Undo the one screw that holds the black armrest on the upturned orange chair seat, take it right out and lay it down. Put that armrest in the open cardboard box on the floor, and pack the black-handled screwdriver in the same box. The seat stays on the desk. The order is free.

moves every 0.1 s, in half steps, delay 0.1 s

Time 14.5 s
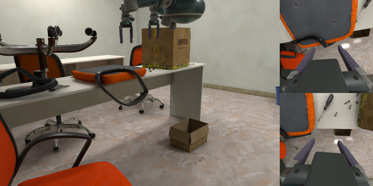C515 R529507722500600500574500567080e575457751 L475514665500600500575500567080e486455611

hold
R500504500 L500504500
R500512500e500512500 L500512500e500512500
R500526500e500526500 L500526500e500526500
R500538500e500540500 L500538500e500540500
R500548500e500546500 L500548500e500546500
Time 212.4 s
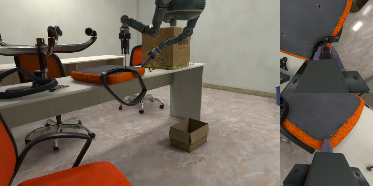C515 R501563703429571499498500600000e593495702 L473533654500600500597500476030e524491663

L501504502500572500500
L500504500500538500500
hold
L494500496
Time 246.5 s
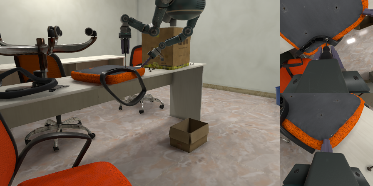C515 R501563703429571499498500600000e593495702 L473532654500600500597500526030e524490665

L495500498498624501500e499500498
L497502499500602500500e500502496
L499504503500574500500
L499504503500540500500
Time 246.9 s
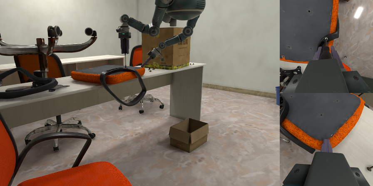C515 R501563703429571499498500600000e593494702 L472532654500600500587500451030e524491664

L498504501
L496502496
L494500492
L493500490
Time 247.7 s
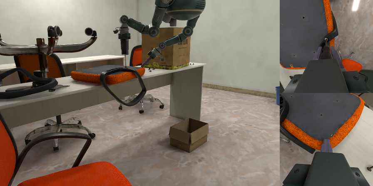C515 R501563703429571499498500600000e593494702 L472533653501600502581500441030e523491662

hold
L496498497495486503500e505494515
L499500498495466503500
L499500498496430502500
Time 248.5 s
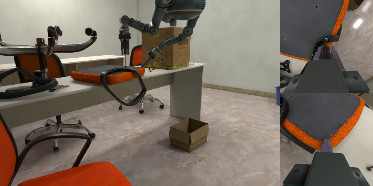C515 R501563703429571499498500600000e593494702 L473533654500600500599500512030e524486671

L498498501499374503500e504502500
L497498499499374503500e505508491
L496498500501374502500e504506494
L496498500499372503500e504504496
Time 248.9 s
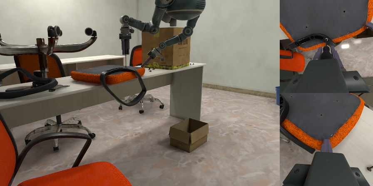C515 R501563703429571499498500600000e593494702 L474533654501600500556500583030e524486671

L494500501499374503500e504504498
L494500501499374503500e504502498
L493500499499374503500e504502498
L494498501497372504500e503500501
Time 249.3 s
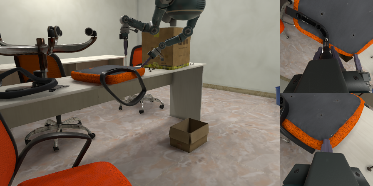C515 R501563703429571499498500600000e592494702 L474533655501600500473500596030e524487671

L491498500497374504500e502498504
L490498498497372504500e503498505
L489498496497372504500e501496506
L491498495497372504500e501496506
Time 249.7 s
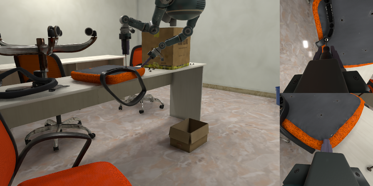C515 R501563703429571499498500600000e593494702 L473533655501600501409501542030e523486672

L491498495497374504500e500494509
L492498493497374504500e500494509
L492498493496374502500e500494509
L492498493496372502500e501494506
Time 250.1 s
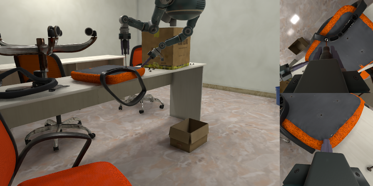C515 R501563703429571499498500600000e593494702 L473533655501600501409501459030e523485673

L494498492496384502500e499494507
L495492494496446502500e501500502
L496486496496522502500
L499486498496584502500
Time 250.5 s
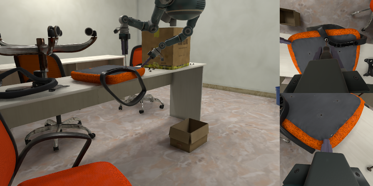C515 R501563703429571499498500600000e593495702 L472533655500600500445500416030e523485673

L501494502500614500500
L501498502500626500500
L500500500499630498500
L502500499499628498500e503516474
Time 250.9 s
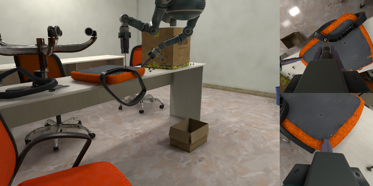C515 R501563703429571499498500600000e593495702 L472531655499600499402499478030e524489666

L502500499499628498500e502506490
L502498499502630499500e503500501
L501498497500630500500e503498501
L500498496500630500500e501500502
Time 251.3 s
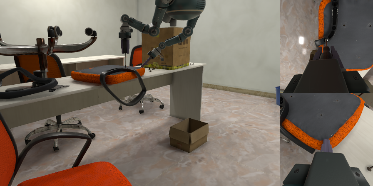C515 R501563703429571499498500600000e593494702 L473532655500600500421500562030e524490665

L500498496498628501500e501500502
L500498496500630500500e501500502
L498498496500630500500e498498501
L497498495499630498500e497500499
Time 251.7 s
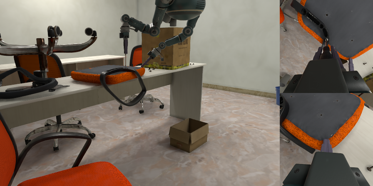C515 R501563703429571499498500600000e593494702 L473532654500600500497500600030e525490665

L497498495498630501500e497500499
L496498496498630501500e500500500
L496500496498630501500e497500499
L494500496500630500500e497500499
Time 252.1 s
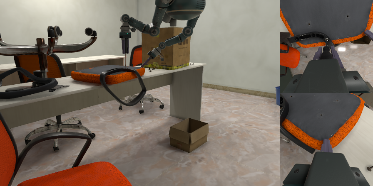C515 R501563703429571499498500600000e593494702 L473532654500600500576500565030e524490665

L494498496500630500500e497500499
L495498498500630500500e497500499
L496498500498626501500e499500498
L496500502498602501500e501502497
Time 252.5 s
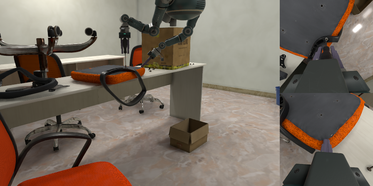C515 R501563703429571499498500600000e593494702 L473532653500600500598500482030e524490665

L498502501500572500500
L498504501500538500500
L497504499
L496502497500502500500
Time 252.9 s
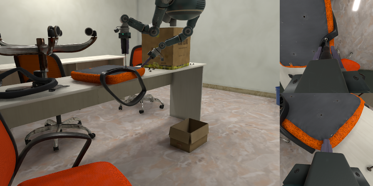C515 R501563703429571499498500600000e593495702 L472532654500600500582500442030e524491663

L495500494
L494500492
L494502492
hold
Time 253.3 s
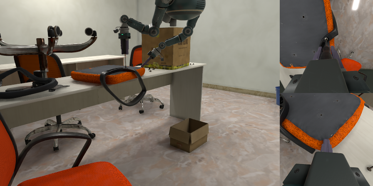C515 R501563703429571499498500600000e593495702 L472533653500600500581500442030e523491662

hold
hold
L497492499e499494512
L498488501e498492514
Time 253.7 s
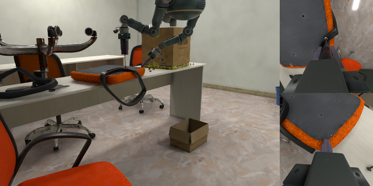C515 R501563703429571499498500600000e593494702 L472533653500600500581500442030e523491663

L499490503e499494512
L501498502
L500504500
L500506500
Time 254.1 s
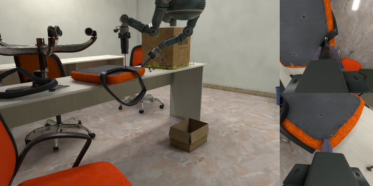C515 R501563703429571499498500600000e593494702 L472532653500600500581500442030e523490664

hold
L501500502
hold
L502500504
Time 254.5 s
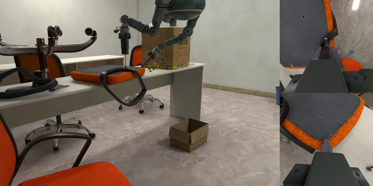C515 R501563703429571499498500600000e593494702 L472533654500600500581500442030e524490664

hold
L502498504
L499500503
hold
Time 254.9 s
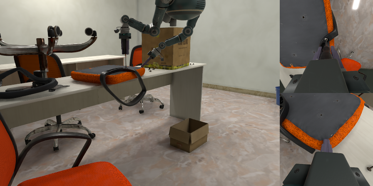C515 R501563703429571499498500600000e593494702 L473533654499600499582500442030e525490665

L499500503
hold
hold
L496500497502486499500
L495500494502468499500
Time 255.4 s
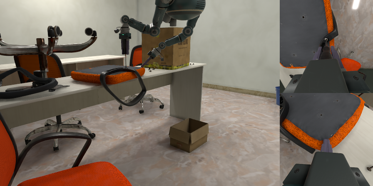C515 R501563703429571499498500600000e593494702 L473533654499600499583500444030e525490665

L495498494502430499500
L497498495501398502500
L500498496499378503500
L500498496499374503500
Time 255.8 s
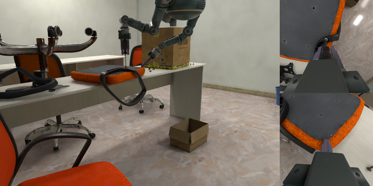C515 R501563703429571499498500600000e593494702 L473533654500600500600500502030e524487670

L498498496498374501500e501492515
L497498499498374501500e504504496
L497498499499374503500e507510488
L497498499499372503500e507508492
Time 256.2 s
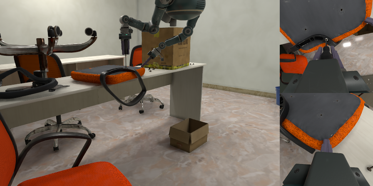C515 R501563703429571499498500600000e592494702 L474533654501600500563499577030e524486672

L497498499499374503500e505508493
L496498500498374501500e504504496
L496498500496374502500e504502498
L494498501496372502500e503500501
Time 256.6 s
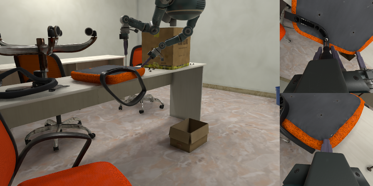C515 R501563703429571499498500600000e593494702 L474533655501600500482500598030e524487671

L493498499497372504500e503500501
L493498499499374503500e502498504
L492498497499374503500e500498504
L492498497496374502500e500498504
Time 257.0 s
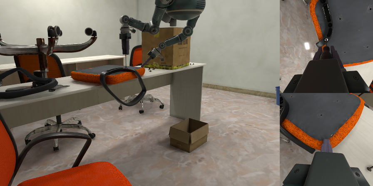C515 R501563703429571499498500600000e593495702 L473533655501600501414500550030e524486671

L492498497496372502500e499496507
L491498495496372502500e500494509
L493498495497372504500e498492510
L492498493497372504500e499490512
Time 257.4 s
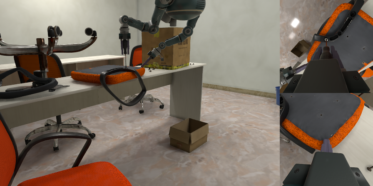C515 R501563703429571499498500600000e593494702 L472533655501600501406501466030e523485673

L494498492496374502500e498492510
L494496492498386501500e496494506
L495492494496448502500e500496504
L496486497496522502500e502502499
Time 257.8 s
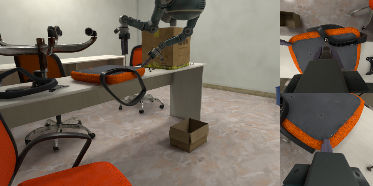C515 R501563703429571499498500600000e593494702 L472533655500600500449500414030e522484674

L498486501498584501500e505514484
L503494501500612500500e506524468
L502498499500626500500
L503500501500628500500
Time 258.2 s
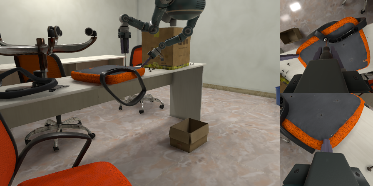C515 R501563703429571499498500600000e593494702 L472531655499600499406499465030e524487669

L502500499499630498500e503520470
L502498499499628498500e500508487
L501498497499630498500e499502498
L501498497500630500500e501500502
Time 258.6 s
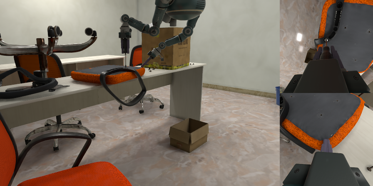C515 R501563703429571499498500600000e593494702 L473531655500600499414500551030e524490665

L500500496500628500500e501500502
L500498496500628500500e501498502
L499498494499630498500e500498500
L499498494499630498500e500500500
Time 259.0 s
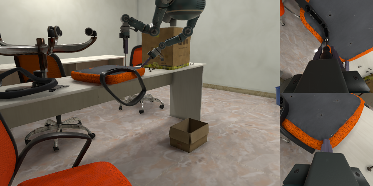C515 R501563703429571499498500600000e593494702 L473531654500600500485500599030e525490666

L497500495500630500500e498500501
L496498496500630500500e498500501
L496498496498630501500e499500498
L496498496498628501500e499500498
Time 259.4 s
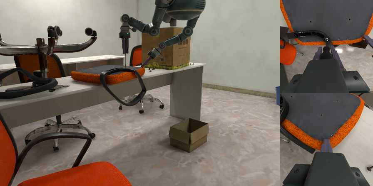C515 R501563703429571499498500600000e593494702 L473531654500600500567500574030e524490665

L496500496500628500500e497500499
L494498496500630500500e496500500
L493498499500632500500e496500497
L494498501498626501500e497500499
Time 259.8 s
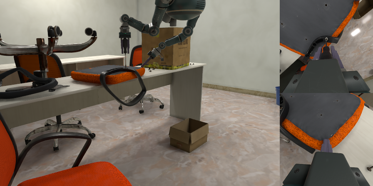C515 R501563703429571499498500600000e593494702 L473531653500600500600500495030e523490665

L496500502498602501500e501502497
L499504503500572500500
L498504501500538500500
L497504499
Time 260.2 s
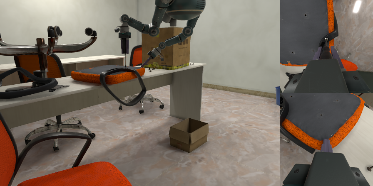C515 R501563703429571499498500600000e593494702 L472532654500600499583500444030e524491664

L496502496
L495500494
L494500492
L494500492
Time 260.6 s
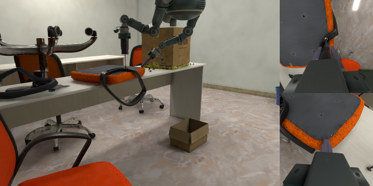C515 R501563703429571499498500600000e593494702 L472533653500600500583500444030e523491663

L495500494
hold
hold
L498494501e498494510
L501488502e498492514
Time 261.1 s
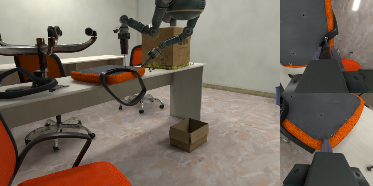C515 R501563703429571499498500600000e593494702 L471533653500600499583500444030e523491663

Le499494512
L501498502
L498504501
L498506501
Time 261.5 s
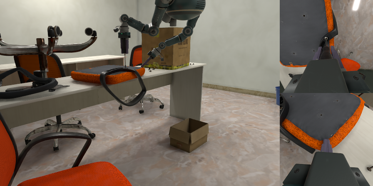C515 R501563703429571499498500600000e593494702 L472532653500600500583500444030e523490665

L500504500
L501502502
L501498502
L502498504
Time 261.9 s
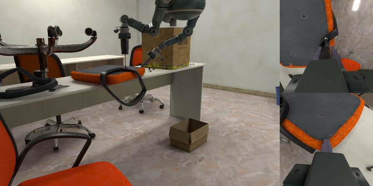C515 R501563703429571499498500600000e593494702 L472533654500600499583500444030e524490665

L502498504
L499500503
L498500501
L498502501
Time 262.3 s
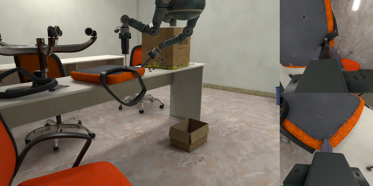C515 R501563703429571499498500600000e593494702 L473533654499600499583500444030e524490665

hold
hold
hold
L498498496502488499500
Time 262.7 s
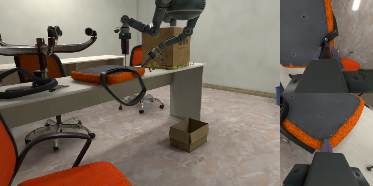C515 R501563703429571499498500600000e593494702 L473533654499600499583500444030e525490665

L496498493502468499500
L496498493502430499500
L497498495500398500500
L498498496498378501500
